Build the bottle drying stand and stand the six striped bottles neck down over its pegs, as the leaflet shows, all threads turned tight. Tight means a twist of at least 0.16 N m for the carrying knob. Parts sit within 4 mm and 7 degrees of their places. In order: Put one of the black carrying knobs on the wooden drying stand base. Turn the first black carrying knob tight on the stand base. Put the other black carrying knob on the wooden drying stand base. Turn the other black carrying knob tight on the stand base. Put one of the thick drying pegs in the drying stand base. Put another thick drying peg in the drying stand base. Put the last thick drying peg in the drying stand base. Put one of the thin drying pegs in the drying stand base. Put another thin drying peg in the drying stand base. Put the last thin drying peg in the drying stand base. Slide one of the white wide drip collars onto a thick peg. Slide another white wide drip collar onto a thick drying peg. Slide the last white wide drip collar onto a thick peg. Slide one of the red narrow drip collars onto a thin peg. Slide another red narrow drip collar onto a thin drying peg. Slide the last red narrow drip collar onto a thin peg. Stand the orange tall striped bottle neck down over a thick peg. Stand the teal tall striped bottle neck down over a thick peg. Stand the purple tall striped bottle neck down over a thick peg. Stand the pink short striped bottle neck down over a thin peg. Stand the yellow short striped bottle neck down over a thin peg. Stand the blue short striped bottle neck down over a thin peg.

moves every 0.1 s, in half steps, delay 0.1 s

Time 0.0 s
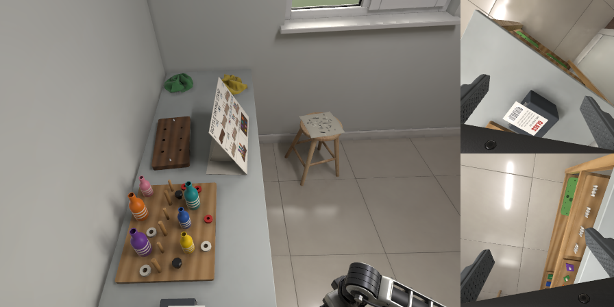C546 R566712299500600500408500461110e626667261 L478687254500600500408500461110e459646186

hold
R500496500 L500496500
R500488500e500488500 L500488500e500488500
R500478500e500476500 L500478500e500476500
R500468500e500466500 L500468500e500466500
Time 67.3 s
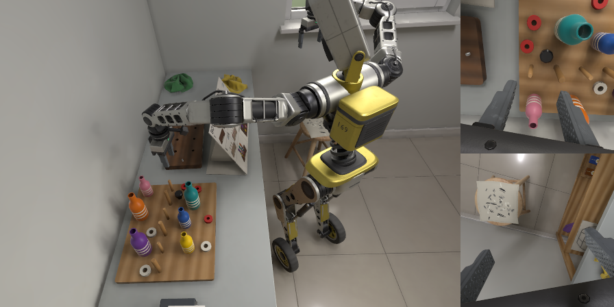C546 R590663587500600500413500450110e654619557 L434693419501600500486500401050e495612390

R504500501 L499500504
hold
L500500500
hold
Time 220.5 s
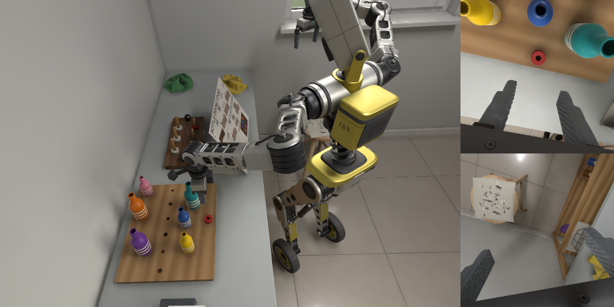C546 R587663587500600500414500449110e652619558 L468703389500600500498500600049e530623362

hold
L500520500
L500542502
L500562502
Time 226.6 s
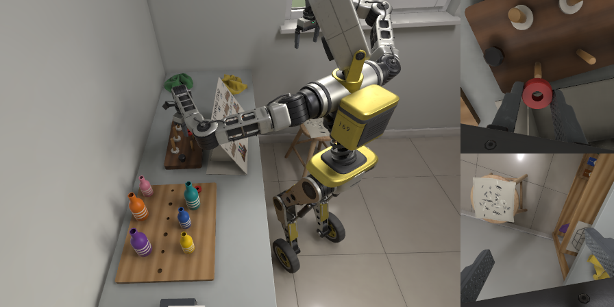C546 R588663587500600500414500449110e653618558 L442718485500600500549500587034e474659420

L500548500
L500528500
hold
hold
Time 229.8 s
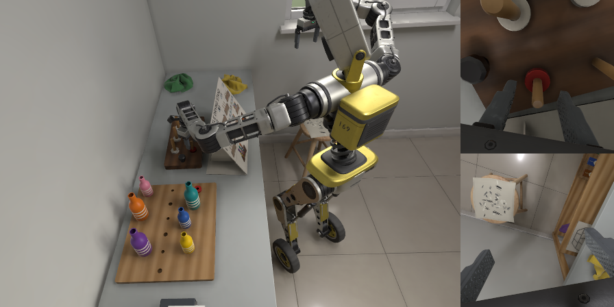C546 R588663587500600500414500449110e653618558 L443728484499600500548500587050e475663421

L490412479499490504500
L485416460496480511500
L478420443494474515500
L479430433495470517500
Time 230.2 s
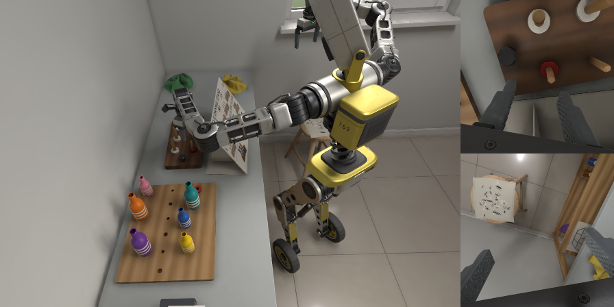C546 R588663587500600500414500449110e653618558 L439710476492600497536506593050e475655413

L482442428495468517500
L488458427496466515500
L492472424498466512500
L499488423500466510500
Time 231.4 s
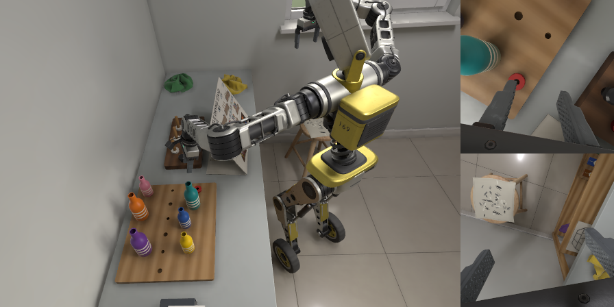C546 R588663587500600500414500449110e653618558 L447718432480597488461503592050e491633383

L531578468506480499500
L519566481504488499500
L507552493
L502530500
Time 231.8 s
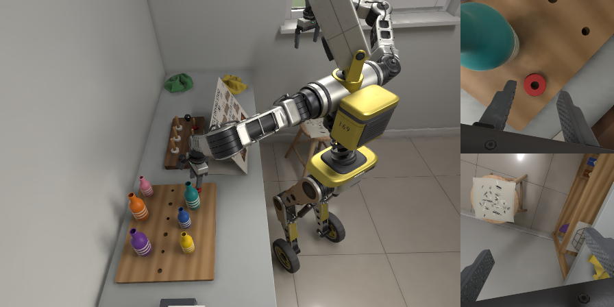C546 R588663587500600500414500449110e653618558 L453735426482598490449500586050e490633384

L500508500
hold
hold
hold
hold
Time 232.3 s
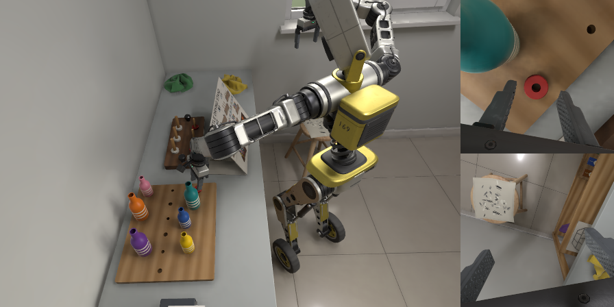C546 R588663587500600500414500449110e653618558 L453736426482598490449500586050e490634385

L500514500
L500528502500498498500
L502536502
L500536500
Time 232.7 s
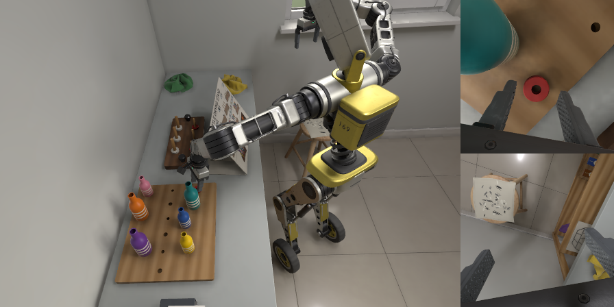C546 R588663587500600500414500449110e653618558 L453739426483598489448500586050e488635386

L500528500
L500518500
L500508500
L500502500
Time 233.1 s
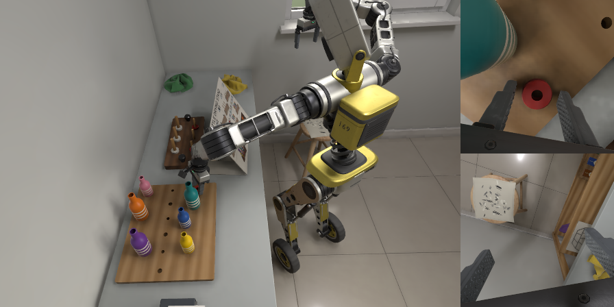C546 R588663587500600500414500449110e653618558 L453745426483598489448500586050e486638388

hold
L500500500500500500460
L500500500500500500460
L500500500500500500460
L500500500500500500490
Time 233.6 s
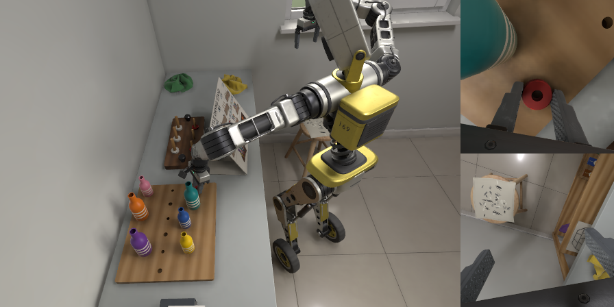C546 R588663587500600500414500449110e653618558 L453745426483598489448500586033e486638388

L498488502500500500490
L497464507500502500490
L485448523500506500500
L470444550500510500500
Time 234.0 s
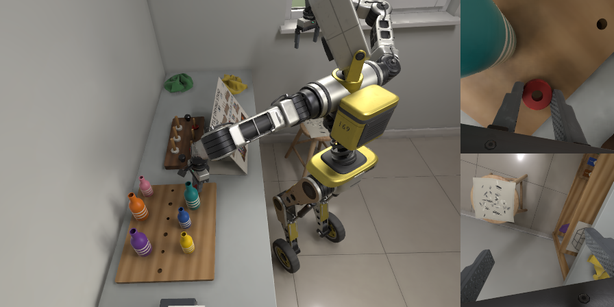C546 R588663587500600500414500449110e653618558 L452740427483598490449500586033e487636387

L457450572500514500500
L449458585500516500500
L448464592500518500500
L453466595500518500500
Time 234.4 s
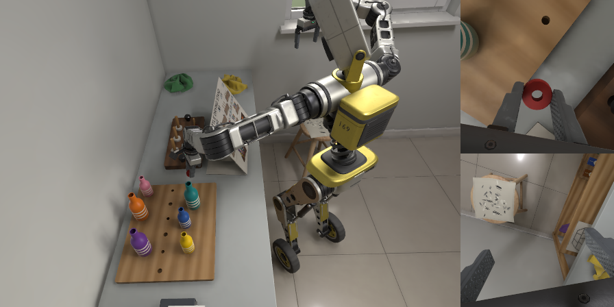C546 R588663587500600500414500449110e653618558 L443729443482598492459500591033e483643393

L461466598500520502500
L470464602500520502500
L481464605500520502500
L491466605500520500500e476526577
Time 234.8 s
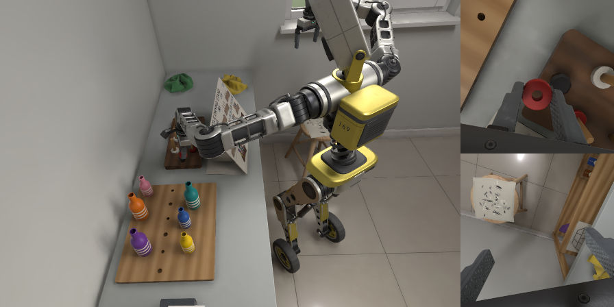C546 R588663587500600500414500449110e653618558 L435722465481598494473500596033e476652407

L503466605500520500500
L515464605500518502500
L525470603500518502500
L527478601500518500500
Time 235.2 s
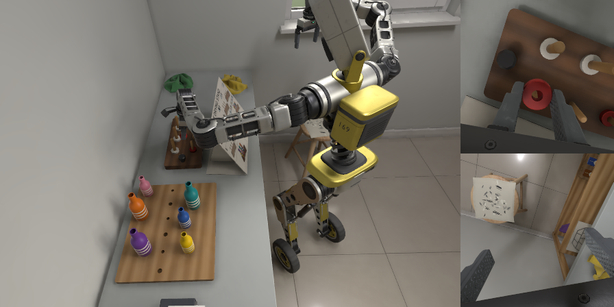C546 R588663587500600500414500449110e653619558 L436714488480598497487500599033e473656424

L525502587500516500500
L517532566500512500500
L511550541502508500500
L505554517
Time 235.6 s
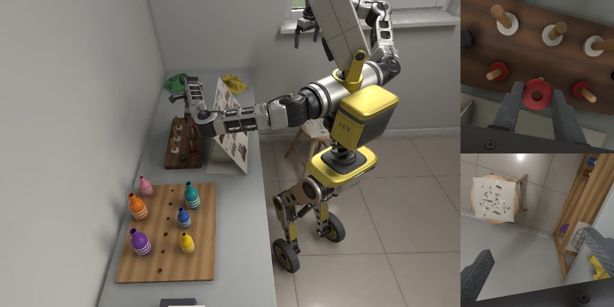C546 R588663587500600500414500449110e653619558 L441717505480598499498501600033e474660437

L502542502
L500520498
hold
hold
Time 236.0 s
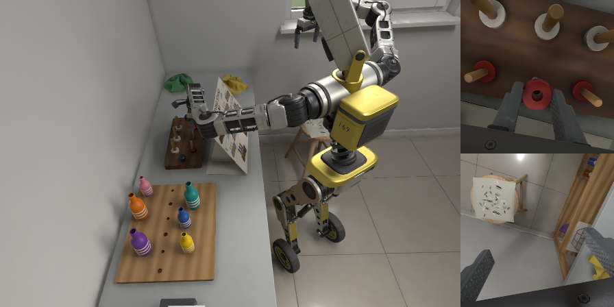C546 R588663587500600500414500449110e653619558 L441724506480598500499500600033e474662438

hold
L502506502
L502514502500500502500
L502518500
L500514500
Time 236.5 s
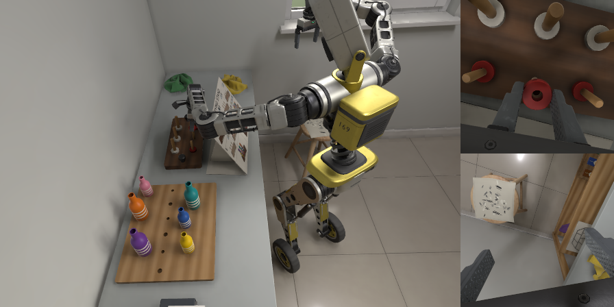C546 R588663587500600500414500449110e653619558 L442726506479598500499500600033e474663438

L500508500
hold
hold
hold
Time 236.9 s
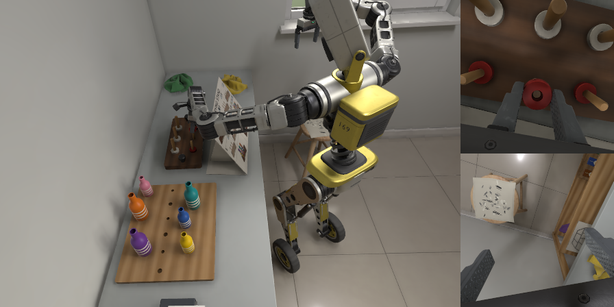C546 R588663587500600500414500449110e653619558 L442727506479598500499500600033e474663438

L500518500
L500536500
L500548500
L500552500
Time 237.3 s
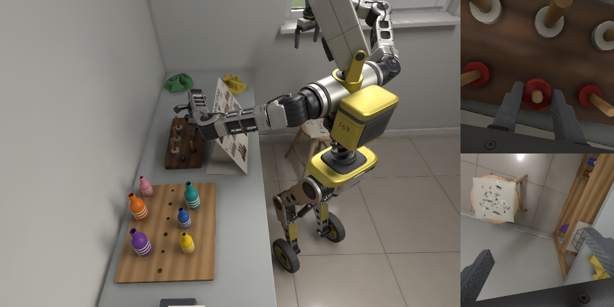C546 R588663587500600500414500449110e653619558 L442732506479598500499500600033e475665438

L500548500
L500538498500500500517
L500522498
L500508500
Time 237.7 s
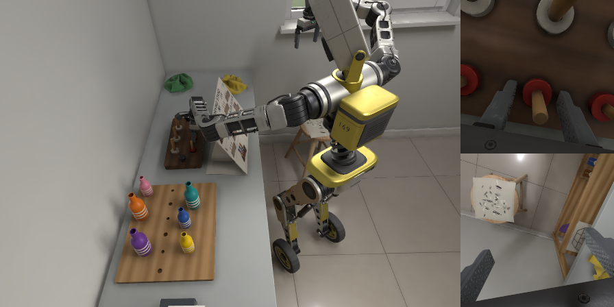C546 R588663587500600500414500449110e653619558 L442742506479598500499500600050e476669440

hold
hold
hold
L500476500
L500450500
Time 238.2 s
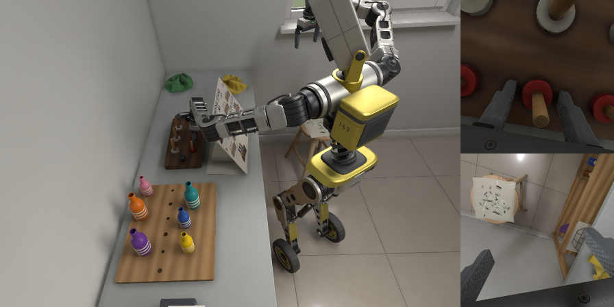C546 R588663587500600500414500449110e653619558 L442742506479598500499500600050e476669441

L500428500
L499420496
L493420481500498500500
L484428462498496502496
